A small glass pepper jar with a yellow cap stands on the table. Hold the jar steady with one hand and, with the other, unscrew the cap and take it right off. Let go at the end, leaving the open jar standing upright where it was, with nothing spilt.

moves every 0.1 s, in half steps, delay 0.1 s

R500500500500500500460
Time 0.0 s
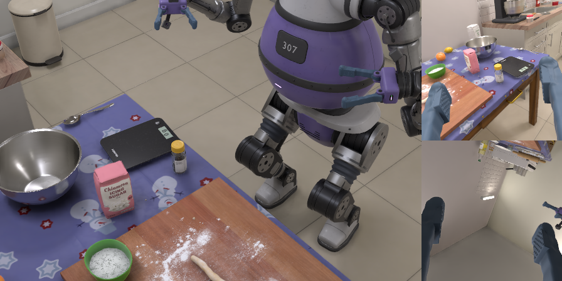C541 R463736654512507401599507512100e514778740 L568718546401507510510489599100e640778585

R501502493505500498460 L492504501
R500506480515502493460 L481508502499500498500
R499508463524502489473 L465516505498498496500
R500512447528502485500 L451524507498498495500
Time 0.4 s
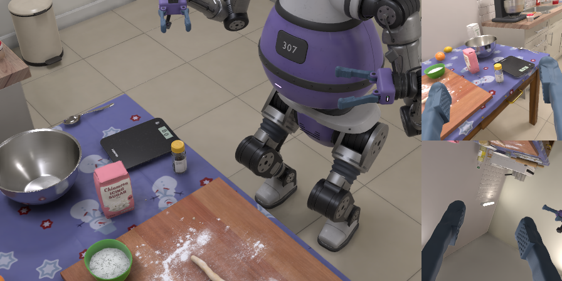C541 R463737649512516402599501512057e507776742 L564719546401509510509489599100e639778586

R500516432532506483500 L436530509498498495500
R499516421535508484500 L424534511497498493500
R499516415535508484500e392468457 L417536511497498493500
R498518413535508484500e397470433 L417538511498498495500
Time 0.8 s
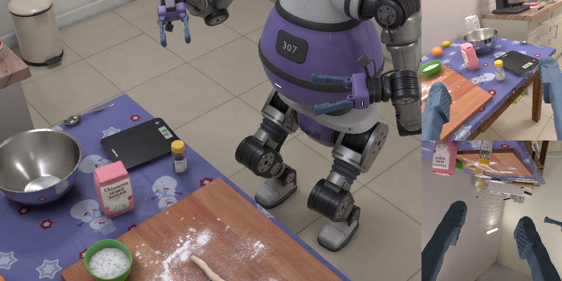C541 R463740632511539409599486506057e486769738 L547727549401514508507491599100e634780586

R498518413535510486500e409472416 L419538511498498495500
R498518413534512487500e421474400 L417538511498496495500e455510507
R500516412534512487500e436476389 L417538511498496495500e451510509
R500516414534514487500e452474381 L418538513498498495500e452506506
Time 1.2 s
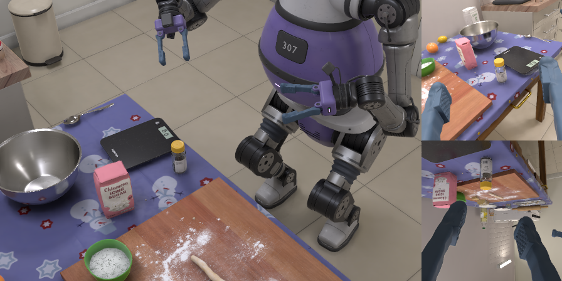C541 R462745613510561421597476493057e468763716 L529735551402518506505493600100e624782588

R500516414534514489500e464470378 L417538511498498495500e452504506
R500516412534514489500e477466377 L417540511498498495500e451504507
R500516412533516490500 L417540511497498493500e450502510
R502516413532518492500 L419540511497498493500
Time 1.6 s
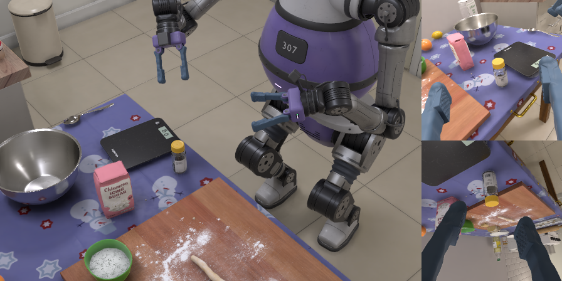C541 R462748594508579439593471475057e462756690 L510744554403522505504495600100e613782589

R500516414532518494500 L419542511498498495500
R500514412534518493500 L419544511498498495500
R502516413532518494500 L420546508498498495500
R502518413531518497500 L422548507499498494500
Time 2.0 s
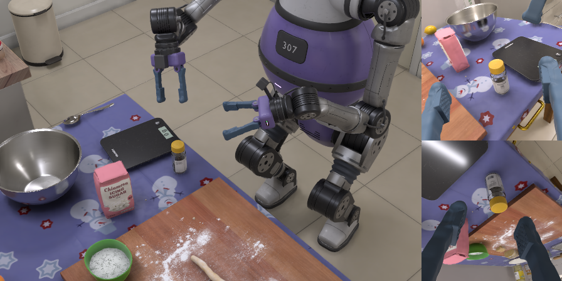C541 R462752577505590457587475458057e463747671 L494752556404526503503497600100e605782591

R503524424531518497500 L429546508499498494500
R503530439532520498500e533426419 L442542507498498495500e460494514
R502532462531522501500 L458538504497498493500
R500530480531522501500 L471530500498496495500
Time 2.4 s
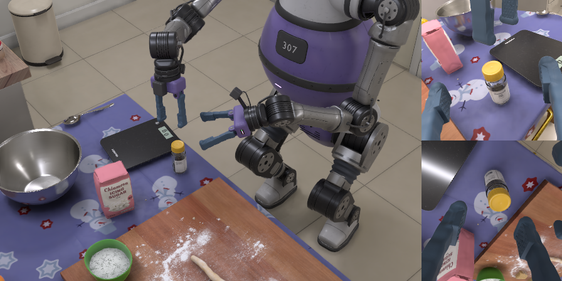C541 R462758562502599484578488438057e472728646 L479763558405531501501499600100e594780593

R501526493527516501500 L482522499498498495500
R502518499521512502500 L489516501
R501510502512508501500 L494510501499498498500
hold
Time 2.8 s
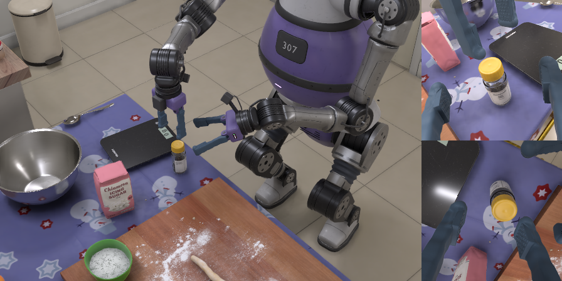C541 R462763561501600500571500430057e480720638 L476767558406534500500500600100e593780594

hold
hold
R502502499500518500500 L497512497500500500473
R502500499500536500500 L490526498
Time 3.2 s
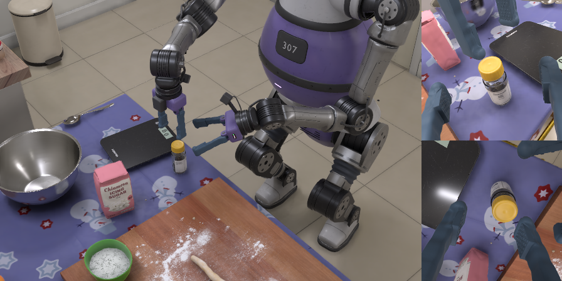C541 R462763561500600500570500428057e480720638 L476767558406534499499500600100e593780594

R500500500500556500500e495496502 L481540498
R500500500500572500500 L471552498
R497500499500588500500 L464552499
R500500500500600500500 L462548500
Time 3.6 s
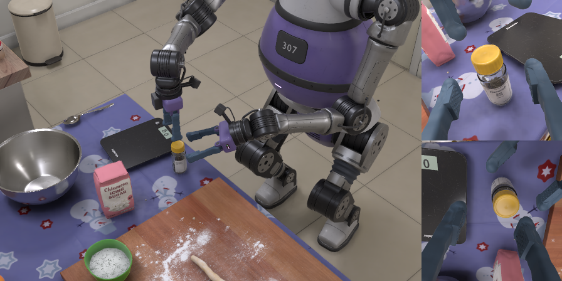C541 R462763561500600500529500404057e479719638 L471777557406534500499500600073e592780594

R500500500500604500500 L467540500
R500500500500604500500 L473530499
R502500499500604500500e498496501 L479520498
R502500499500600500500 L487516500
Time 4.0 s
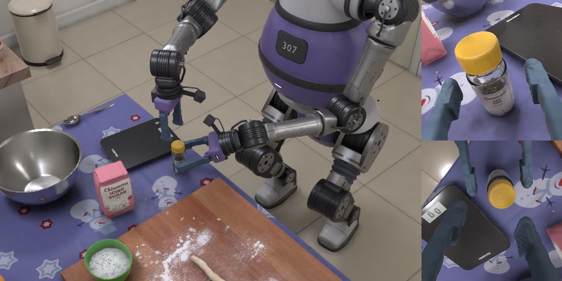C541 R462763561500600500451500413057e480720638 L464785557406534499499500600073e587778593

R498500501500584500500 L492508501
R500502500500562500500 L496504500499500498460
R500500500500534500500 L497502499499500498460
L498502501500500500460
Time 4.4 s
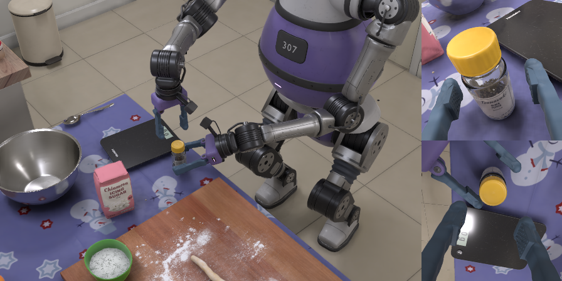C541 R462763561500600500411500454057e480720638 L462787557406534499499500600059e585777593

L500502500500500500466
R500500500500500500500
hold
hold
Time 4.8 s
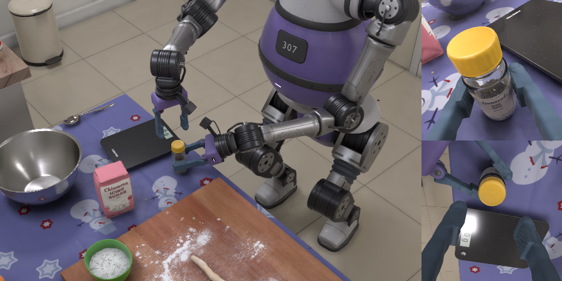C541 R462763561500600500411500454057e480720638 L462787557406534499500500600037e585777593

hold
hold
R505514496
R507528492
R511536491
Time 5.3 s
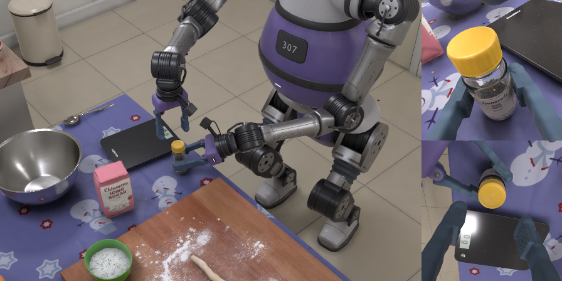C541 R462765560500600500411500454057e480720638 L462787557406534499499501600037e585777593

R512538488
R508532490
R506524493
R503516497
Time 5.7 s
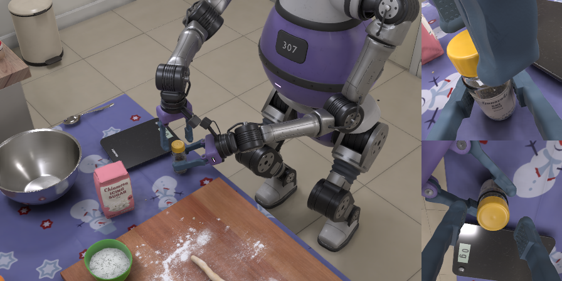C541 R465773558500600500411500454057e485722636 L462787557406534499499501600037e585777593

R503510497
hold
hold
R500500500500500500468
hold
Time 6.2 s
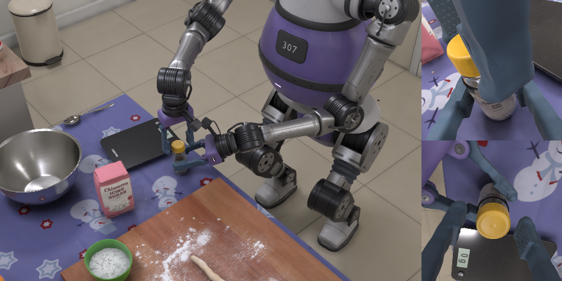C541 R465774558500600500411500454057e485722635 L462787557406534499499501600037e585777593

R500500500
hold
hold
hold
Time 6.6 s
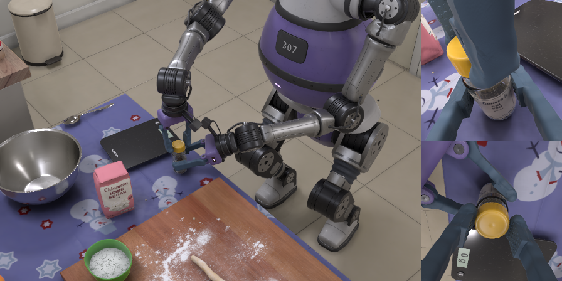C541 R465774558500600500411500454036e485722635 L462787557406534499500501600037e585777593

R500500500500496500500
R500500500500482500500
R500500500500466500500
R500500500500446500500
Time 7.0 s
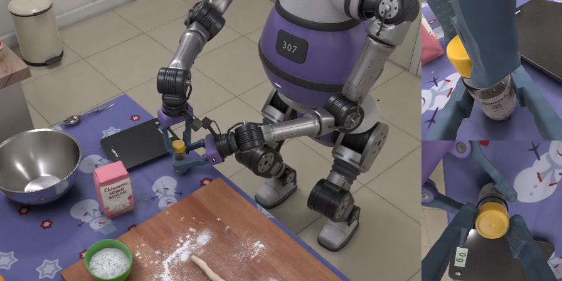C541 R465774558500600500416500446035e485721635 L462787557406534499499501600037e585777593

R500500500500428500500
R500500500500412500500
R500500500500400500500
R500500500500396500500
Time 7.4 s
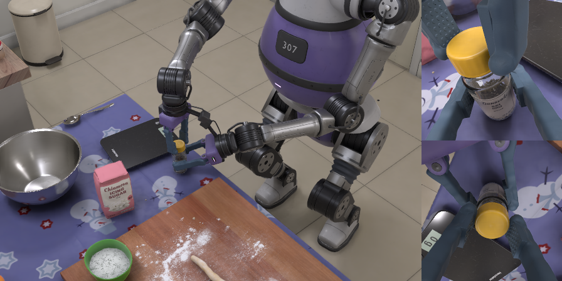C541 R465774558500600500452500412035e485721635 L462787557406534499500501600037e586777593

R500500500500396500500
R501500502500396500500
R501500502501394497500
R500500500501394497500
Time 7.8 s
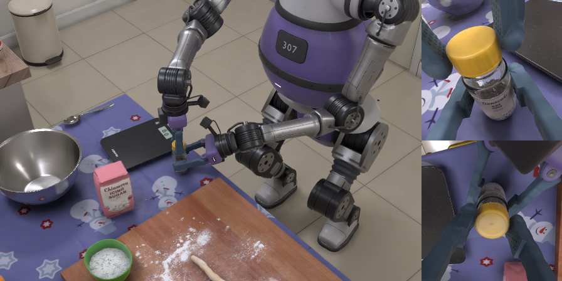C541 R465774558499600500539500408035e484719635 L462787558406534499500502600037e586777593

R500500500500396500500
R501498502499396498500 L498502496503500501500
R501498502501396497500
R501498502501396497500
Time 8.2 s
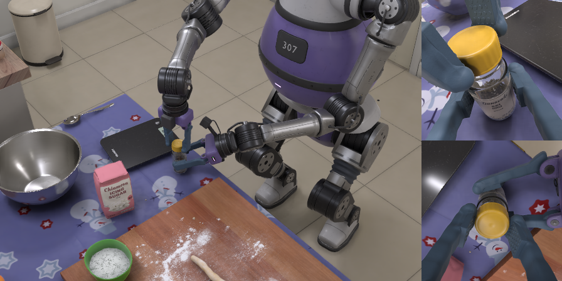C541 R465774557500600500593500464035e483718635 L462787558406535500500501600037e585777593

R503498501499394498500
R501498502499394498500e495504502
R501498502502396499500
R501498502502396499500
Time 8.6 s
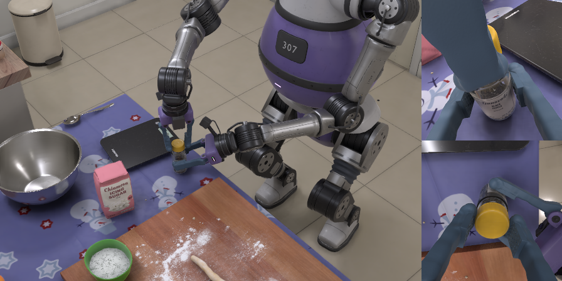C541 R465774557500600500591501542035e483718636 L462787558406535500500501600037e585777593

R501498502501394497500
R499498503501396497500
R499498503502396499500
R499498503502396499500
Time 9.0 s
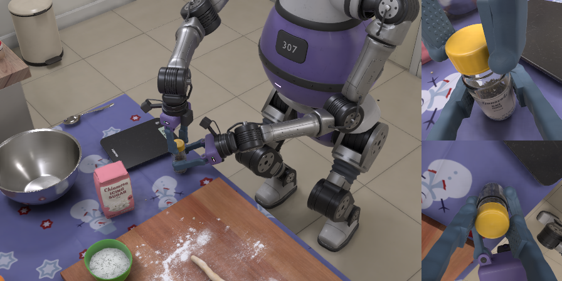C541 R465774557500600500533500595035e482717636 L462787558406535500500500600037e585777593

R499498503502396499500
R498498501502396499500
R498498501500398500500
R501498502500416500500
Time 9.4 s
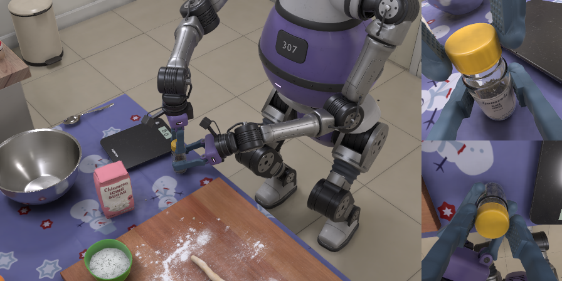C541 R465773557500600500455500589035e482716636 L462787557406534500500500600037e585777592

R501498502500438500500
R500494500500466500500
R500490500
hold
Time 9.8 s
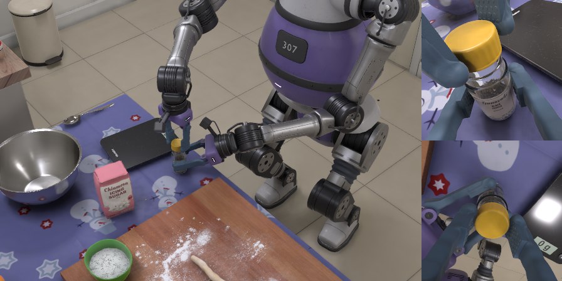C541 R465772558500600499424501565035e481716637 L462787557406534500500500600037e585777592

hold
hold
R500490500
R498480501
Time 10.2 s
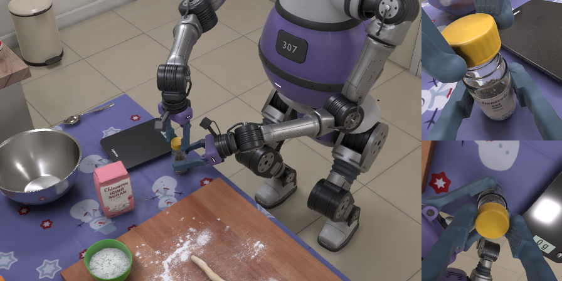C541 R465772558500600499424501565035e481716637 L462787557406534500500500600037e585777592

R493470508e486496504
R486466517e474498514
R470474536e451506533
R456486553e438518552
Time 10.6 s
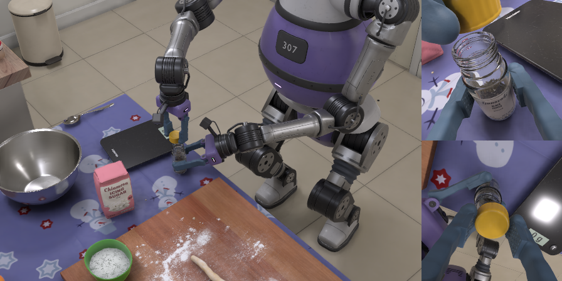C541 R464766559500600499424501565035e477715639 L462787557406534500500500600037e585777592

R444506570502500499500e434526567
R436518577
R434526581
R434528581
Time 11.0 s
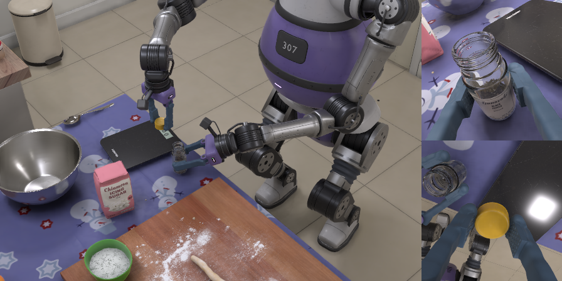C541 R450766576500600500424500565035e460721658 L462787557406534500500500600037e585777592

R434526581
R434526581
R434526581
R435528580
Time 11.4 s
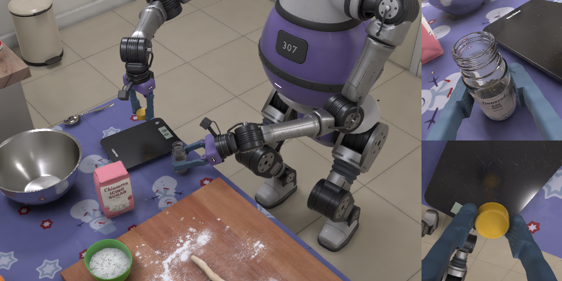C541 R435772595500600500424500565035e451725675 L462787557406534500500500600037e585777592

R435532578500502500500e482518566
R439540574
R450550560
R464554543
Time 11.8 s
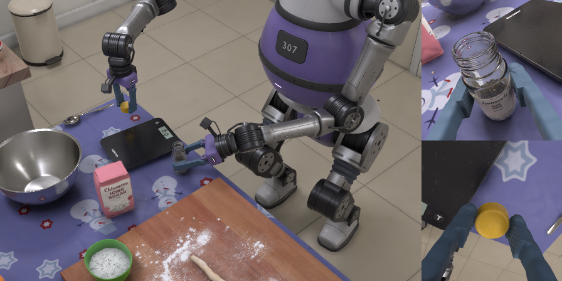C541 R421780611500600499425501566035e448728688 L462787557406534500500500600037e585777592

R479552525
R488546512
R495536504
R500524500
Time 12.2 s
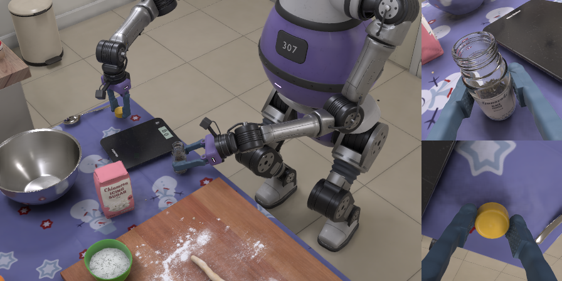C541 R417790616500600500425500566035e448731690 L462787557406534500500500600037e585777592

R502516499
R500510500
R500506500
hold
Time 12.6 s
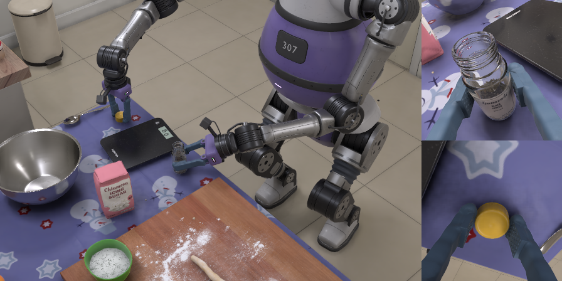C541 R417794617500600500425500566035e449733690 L462787557406534500500500600037e585777592

hold
R500500500500500500523 L500500500500500500523
hold
hold
hold
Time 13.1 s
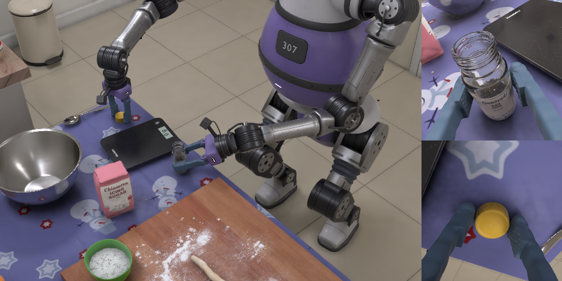C541 R417795617500600500425500566059e449733690 L462787557406534500500500600060e585777592

hold
hold
R500494500 L505496502
R500482500 L518490501
R500462500500504500500 L535480499501500497500e520512511
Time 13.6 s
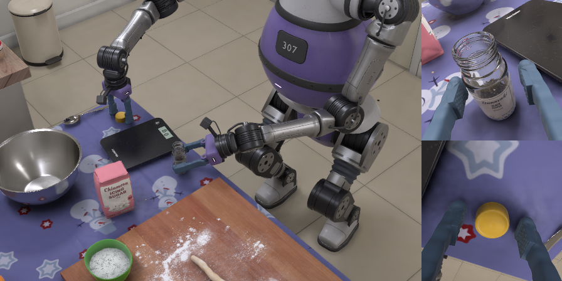C541 R417794617500600500425500566058e449732690 L463786557406534500500500600060e587778593

R500444500500512500500 L550468499501500493500
R500430500500520500540 L560456501500500487540
R500416500500524500540 L568444500500500480500
R500416500502528499540 L566440501501500478500
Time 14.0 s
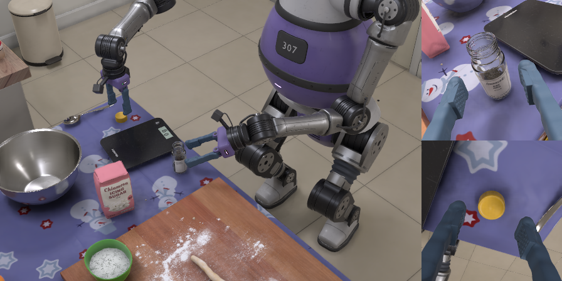C541 R417780616500600500433500574058e446726691 L475778557409541500500500600060e593780593

R500428500502530499540 L557444500501500478500
R500444500500526500525 L541454499500500480500
R500462500500518500500 L526468499500502485500
R500478500500512500500 L513482500499502489500
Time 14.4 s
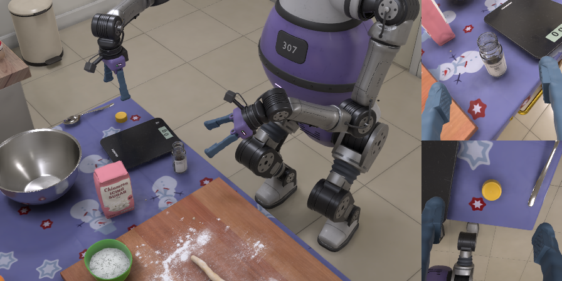C541 R417765617500600500449500586100e445721691 L486767557416555499499500600100e593778588

L504492500500500496500
hold
hold
hold
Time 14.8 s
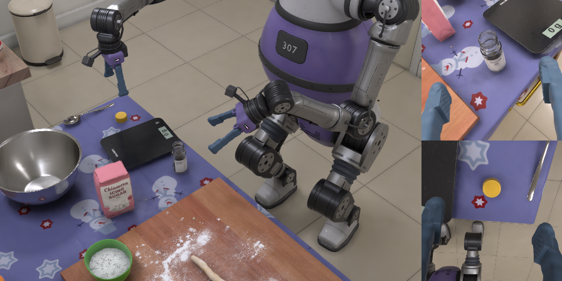C541 R417763616500600500452500588100e445721691 L488765557418557499499500600100e593778587

hold
hold
hold
hold
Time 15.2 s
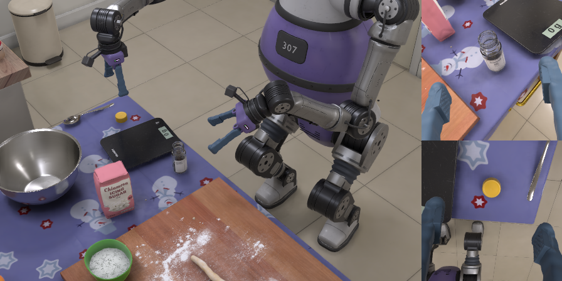C541 R417763616500600500452500588100e445721691 L487765557418557500499500600100e593778587

hold
hold
hold
hold
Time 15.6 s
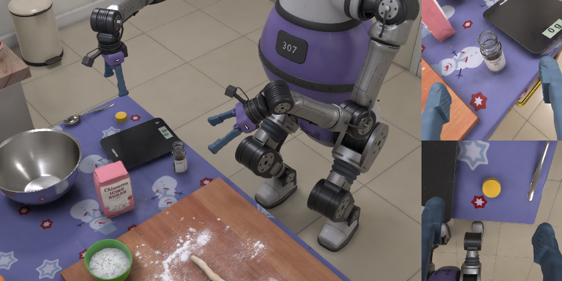C541 R417763616500600500452500588100e445721691 L487765557418557500499500600100e593778587

done
